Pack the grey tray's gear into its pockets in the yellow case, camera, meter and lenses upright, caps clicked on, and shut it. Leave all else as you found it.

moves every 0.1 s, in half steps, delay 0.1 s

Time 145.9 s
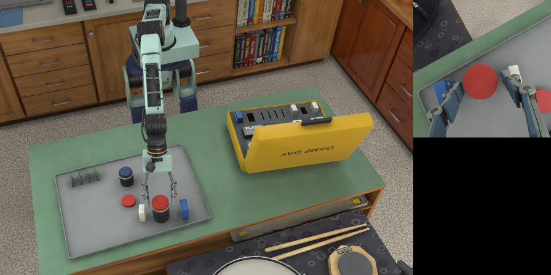C548 R466832478503590457400500493066e455743592

hold
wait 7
R498502499
hold
hold
R500484500
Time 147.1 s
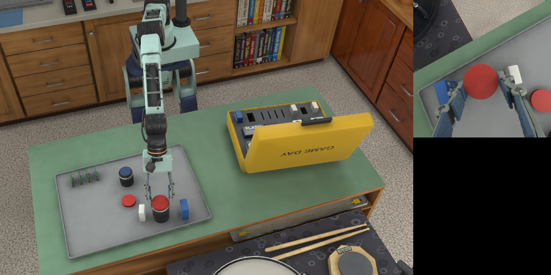C548 R466832478503590457400500493056e455743592

R500460500
R503422500
R507398510498498499500
R525404534498496499500
R542426557500496500500
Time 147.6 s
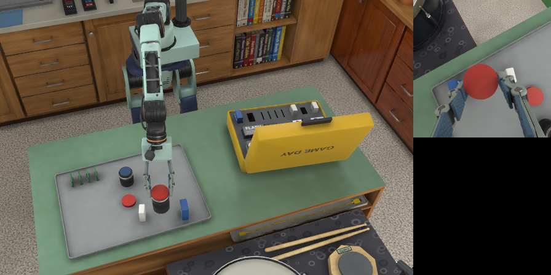C548 R468814482504590457400501492056e455732597

R560452577500494500500
R564472585502494501500
R564482588502494501500
R565482586503494500500
R566484589503492500500
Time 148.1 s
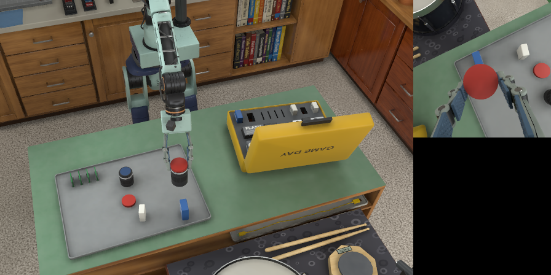C548 R484807502506590457401500487056e461714610

R566484589503492500500
R569484589501494498500
R570482587500494500500
R572484581502492501500
R580486577503492500500
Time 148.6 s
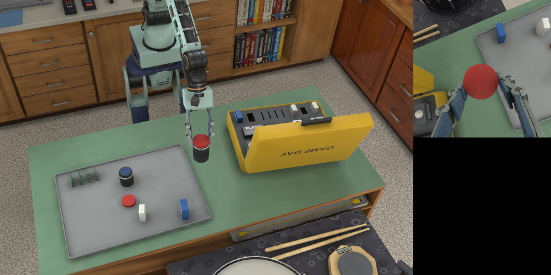C548 R505803528509590458402500480056e468699629

R585490571503492500500
R588490563500492500500
R594492555500492500500
R600494547500492500500
R606498539501492498500
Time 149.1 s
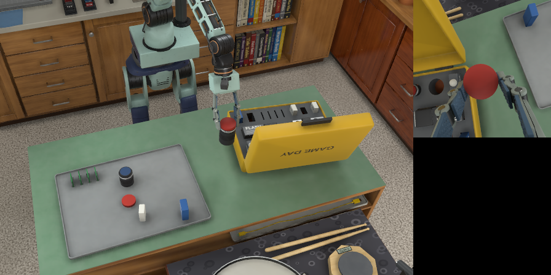C548 R530801544512591460404500472056e477697637

R607498530500492500500
R606500522498492499500
R610502517498492499500
R610504513500492497500
R610502510500492497500
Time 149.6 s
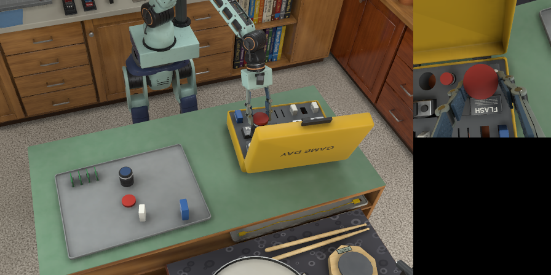C548 R557802550514591461406500466056e489703635

R608502509498492499500e554546481
R613502509498492499500e559554482
R610504510497494498500e563558482
R607506510497492498500e563564489
R597520507498492496500
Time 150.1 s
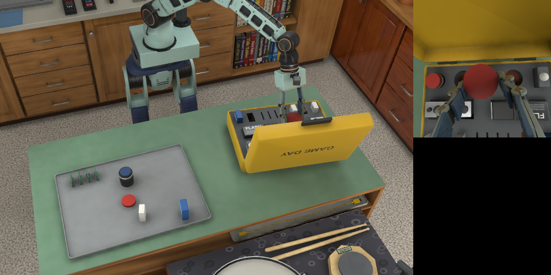C548 R591804553517591462409500459056e509722629

R581538505498494496500
R550544503
R517538500
R500518500
R496502499
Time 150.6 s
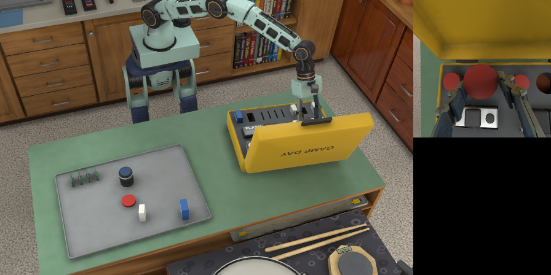C548 R603814553519590462410501457056e517733627

hold
hold
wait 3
R500494500
hold
hold
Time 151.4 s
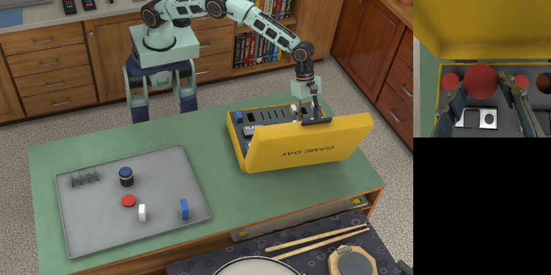C548 R602813553519590462410501457056e517733627

R499498502
hold
R499500502
R499504502499500502500
R499508502
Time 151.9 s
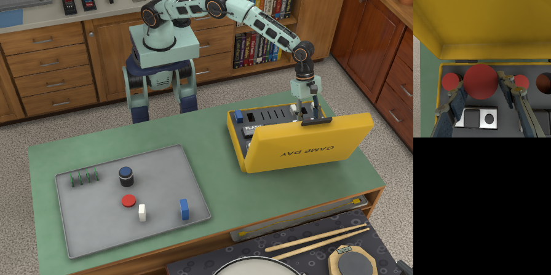C548 R602814553519590462410501457056e517733627

R500508500
R500508500
R500508500
R499506502
R499502502
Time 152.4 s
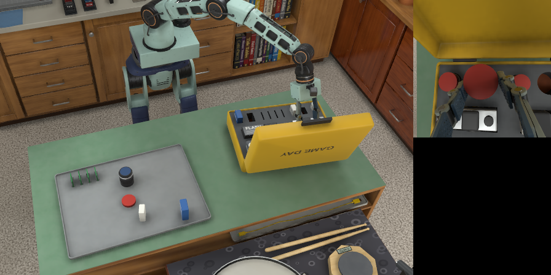C548 R602817553518591462410500457056e518734627

hold
hold
R500508500
R500520500
R499532502
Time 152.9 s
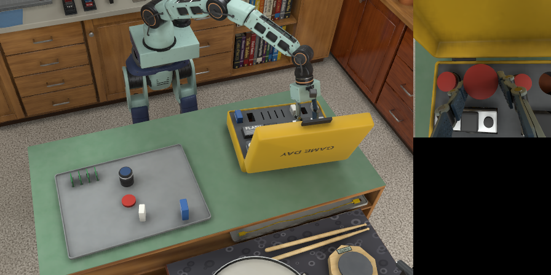C548 R602820553519590462410500457056e518735627

R499538502
R499534502
R500526500500500500511
R500512500
hold
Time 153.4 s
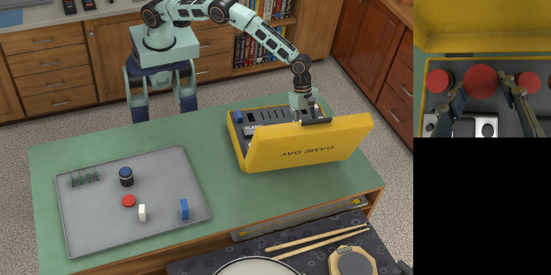C548 R603828553519590462410500457064e520739626

R499502502
R499500502
R499484502
R496464499
R477444498
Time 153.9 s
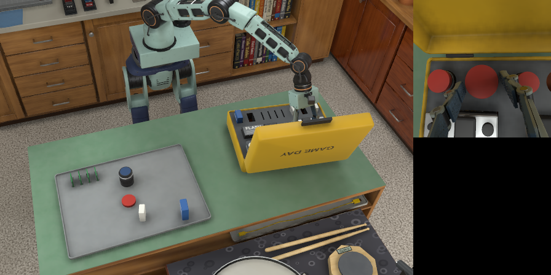C548 R602826553519590462410500457068e519738626

R455436496500502500471
R425454494503504500500
R403480490504504501500
R394494488503506502500
R392494491502506501500
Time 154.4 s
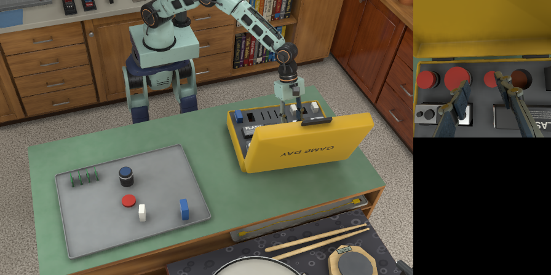C548 R584815552518591462409501459042e508722628

R392492491502506501500
R388492489503506502500
R394494485503504502500
R396496482503506502500
R396498475504506501500
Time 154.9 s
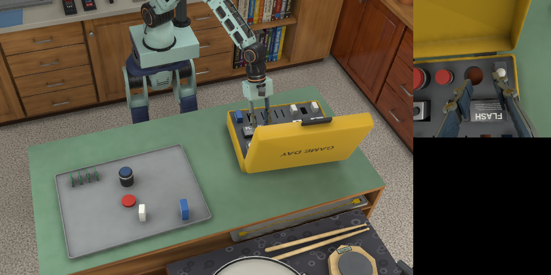C548 R551813548515591462407501465039e489706630

R396500465504506501500
R404502455503506502500
R408502449502506501500e453500472
R413504440502506501500
R417508431502506501500
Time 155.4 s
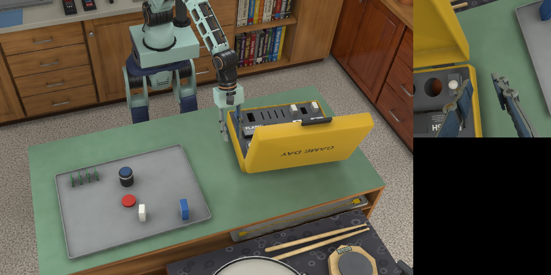C548 R524813535513592464405501470039e475704624

R427512423502504501500
R432512417502504501500
R436512412502506501500
R443514410502506501500
R447516410500504500500
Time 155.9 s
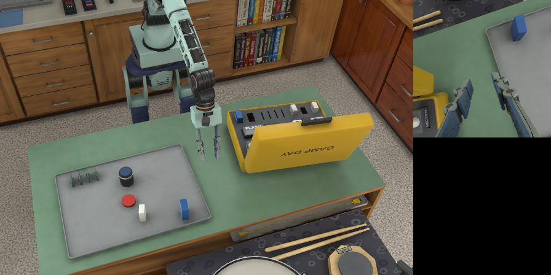C548 R507816515510593465404501474039e469712613

R445516409499504502500
R445514409499506502500
R448514409500506500500
R452516414
R454518421497504500500
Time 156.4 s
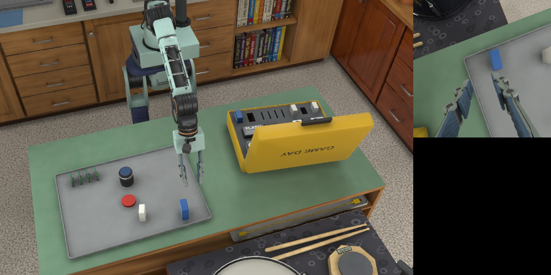C548 R490821488508594467402501478039e464738594

R469524444
R486532472497502500500
R497522488
hold
hold
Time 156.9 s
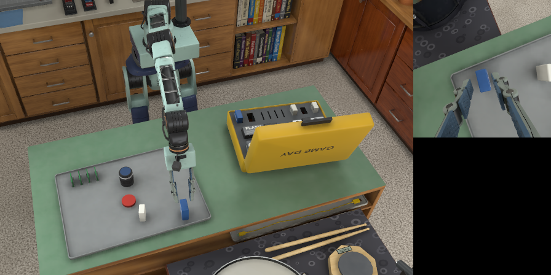C548 R486827480508594466402501480039e464752589

hold
R500510500
R500522500
R500534500500502500500
R500540500
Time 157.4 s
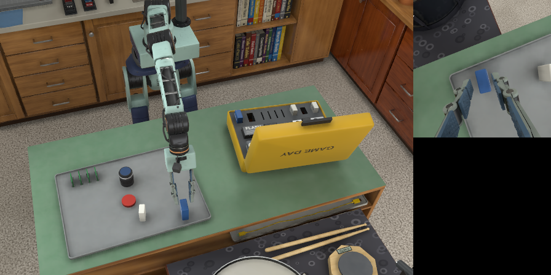C548 R486831480507594466402500481039e464753589

R500536500
R500526500
R500514500
hold
hold
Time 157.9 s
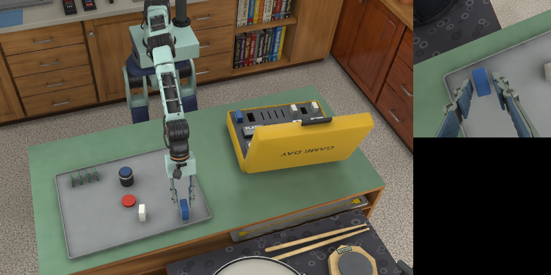C548 R486837480507594466402500481039e464755589

R500498500500500500475
hold
hold
hold
hold
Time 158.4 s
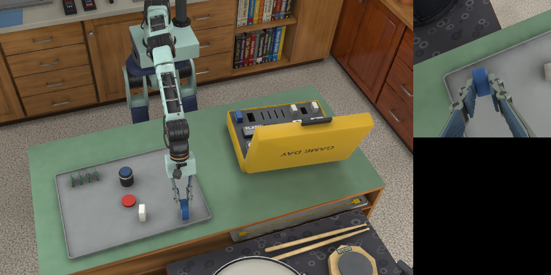C548 R486837480507594466402500481023e464755589

hold
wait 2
R500482500
R502464504
R517454528
R532458557
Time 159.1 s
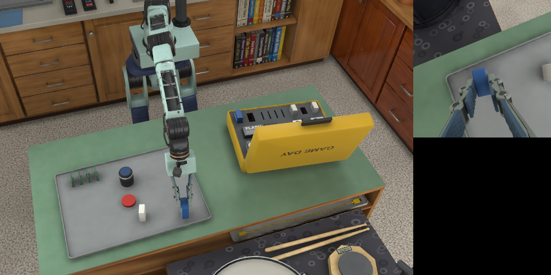C548 R486832481507594465402500481023e464748591

R544462575
R550470587
R551476588
R553476590
R551476588
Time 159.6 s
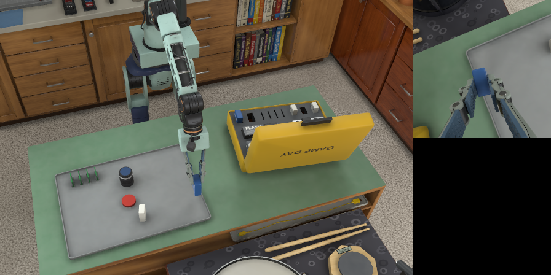C548 R499824500507593464402501481023e468726602

R553478590
R553476590
R553476590e518454553
R553476587
R553476587
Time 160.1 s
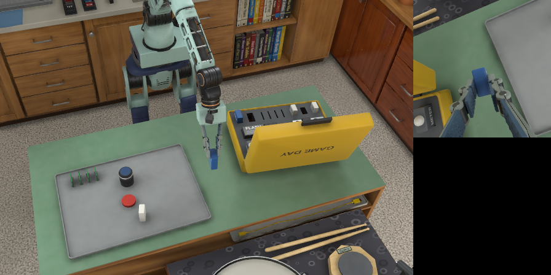C548 R515817527507593465402501481023e475707621

R553476587
R554476588
R553476587503502500500
R553476587
R553476587
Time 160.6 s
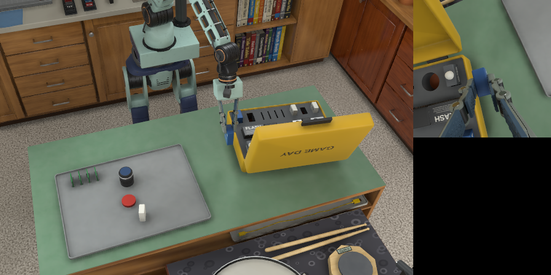C548 R529810551507594466402501482023e480698637

R554476588
R553478587
R553478587
R553486587
R549500582
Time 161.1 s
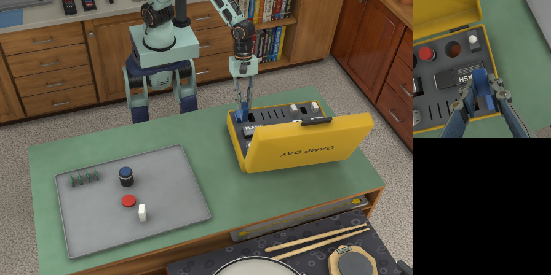C548 R545804576508594466402501481023e482694649

R538538563
R524568538500500500500
R511566516
R502544504
R497522500
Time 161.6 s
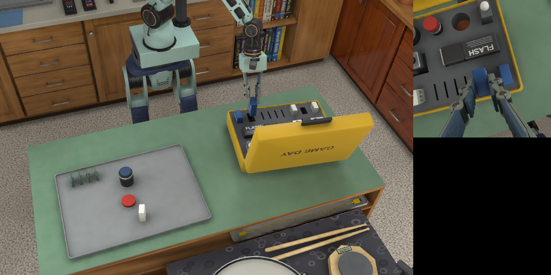C548 R552816588507594466402501482023e490697650

hold
hold
hold
R500504500
R501510498497500500500
R501514498
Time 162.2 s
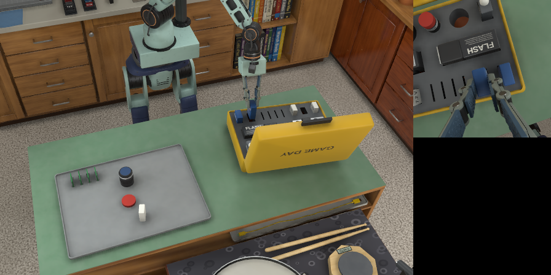C548 R552819588508594466402501482023e491698649

R502512501
R499512502
R499512502
R500508500
hold
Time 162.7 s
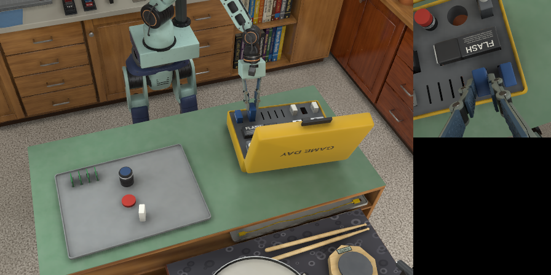C548 R552822588508593465402501481023e493698649

hold
hold
R500512500
R500526500
R500532500
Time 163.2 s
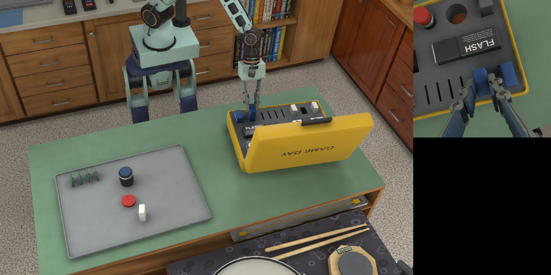C548 R552826588507593465402501482023e495700648

R500530500500500500511
R499520502
hold
hold
R500496500
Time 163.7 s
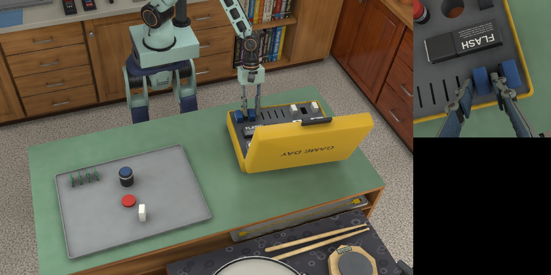C548 R552830588507593465402501482034e497701647

R500482500
R497464498
R480446490
R459442482502500501483
R430466470503498500500
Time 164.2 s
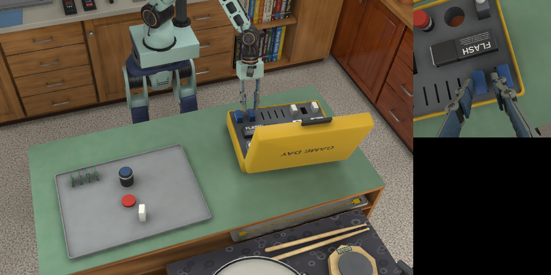C548 R547819586507593465402501482033e489696649

R410494460504498501500
R401508456503498502500
R402508457503498502500
R400508457503498502500
R401506456504498501500
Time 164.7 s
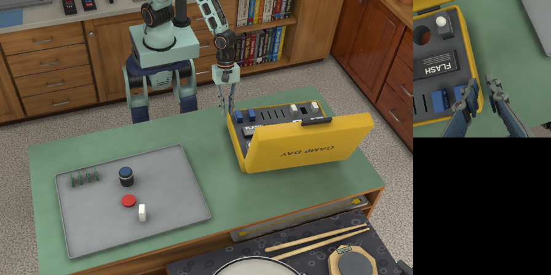C548 R523819575507594468402500480017e478693647

R402506457
R400506457503498502500
R402506457503496502500
R404508455
R402508457502498501500
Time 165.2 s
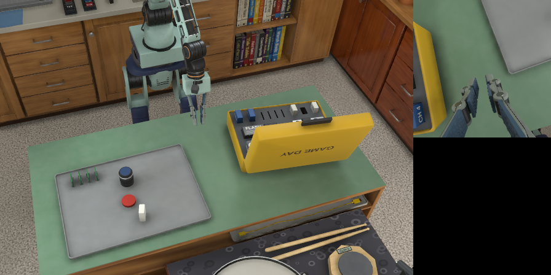C548 R493821562507595471403500477017e464693640

R400506457503498502500
R401506456503498502500e446512469
R404508455503498500500e444514468
R401508456503498500500e449516472
R401506456502498501500e450518473
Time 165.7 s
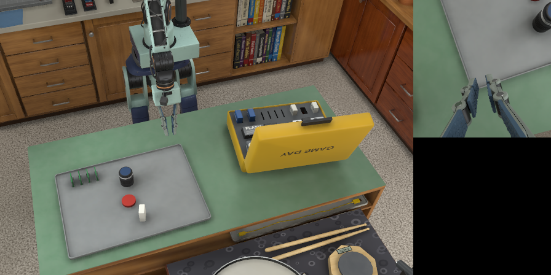C548 R466823550507596474403500475017e449697631

R401506459503498502500
R402508457
R401508456502498501500
R402508457502496501500
R401506456
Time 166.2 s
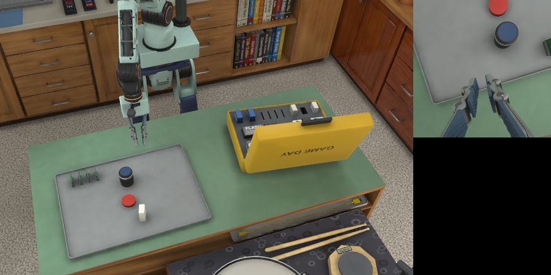C548 R438825538507597477404500472017e435704624

R402508457502498501500
R404508458503498502500
R401508456503498502500
R399506455
R401508456502498501500
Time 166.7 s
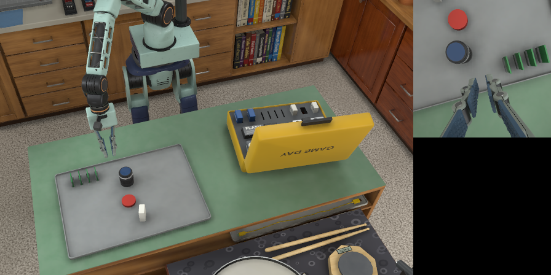C548 R413827527506598480405500470017e424714617

R401508456
R402508454500498503500
R407510458500498503500
R414516461502498501500
R443526472
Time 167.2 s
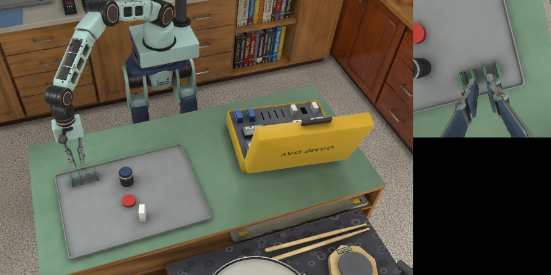C548 R387829516506598483405500468017e412733608

R472532487
R492518494498500503500
R497504498
hold
hold
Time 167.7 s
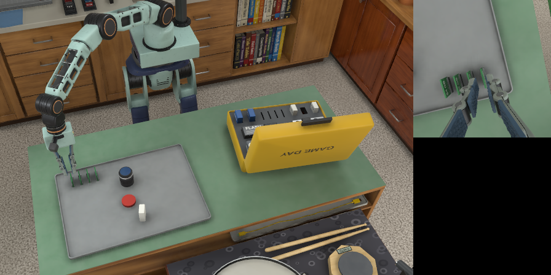C548 R381834513506598483405500468017e409744604

R500508500
R498520499
R498532499
R500538497
R500534500
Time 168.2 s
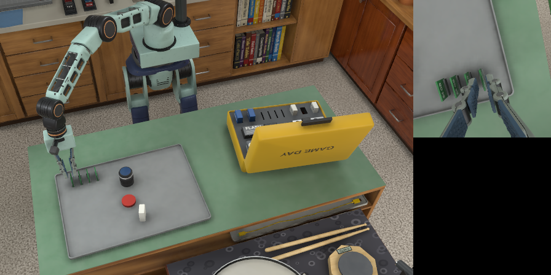C548 R380840513505598483405500468017e409747603

R500524500
R500512500
hold
R500500500
R500500500500500500483
hold
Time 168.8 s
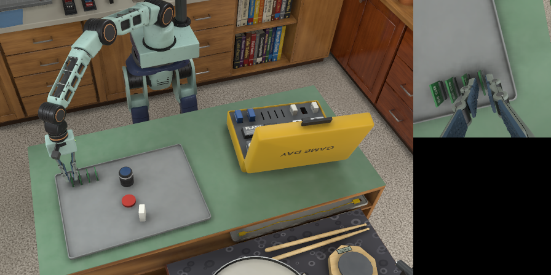C548 R380844513505598483405499468017e409749602

hold
hold
hold
hold
hold
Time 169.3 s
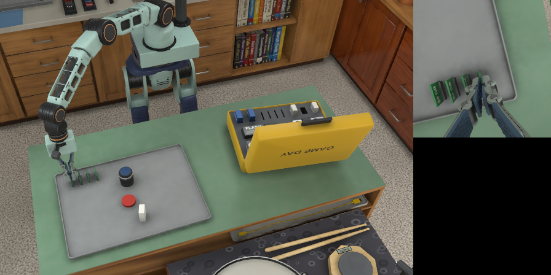C548 R380844513505598483405500468002e409749602

hold
R500482500
R503462502
R514440511
R533432520
R559446534
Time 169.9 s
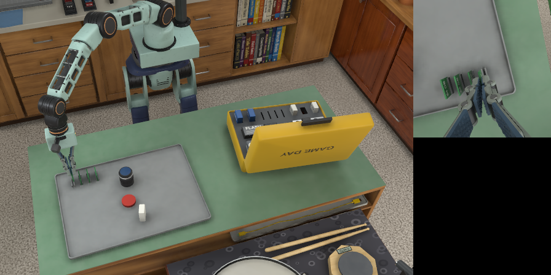C548 R383834514505598482405499468002e410743604

R581472548503502500500e528412539
R589484554
R589484554501502498500
R589484554501502498500
R591484555
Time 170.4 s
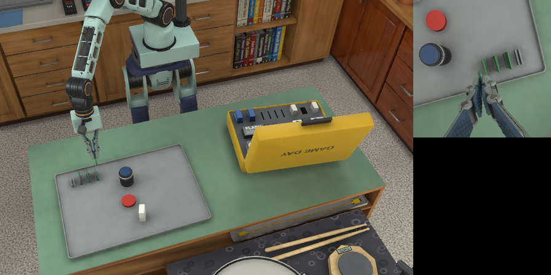C548 R408827529504598482405499470002e421716617

R591484555503502500500
R589484554
R590484553501502498500
R589482554501502498500
R589482554501502498500
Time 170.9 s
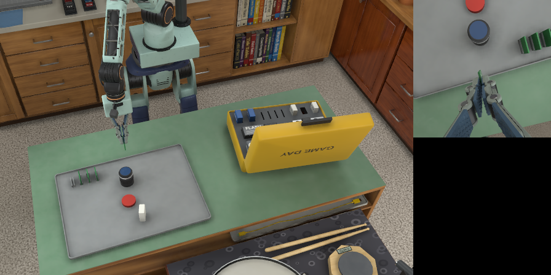C548 R430823542504598482404499471002e432704625

R590484553501502498500
R590486550503502500500
R591486548503502500500
R594488548501502498500
R594488545501502498500
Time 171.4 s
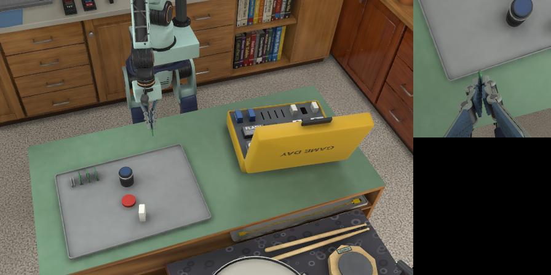C548 R456818556504598482404499474002e445695635

R598490543
R597492540501502498500
R597494537
R596494535501502498500
R599494531
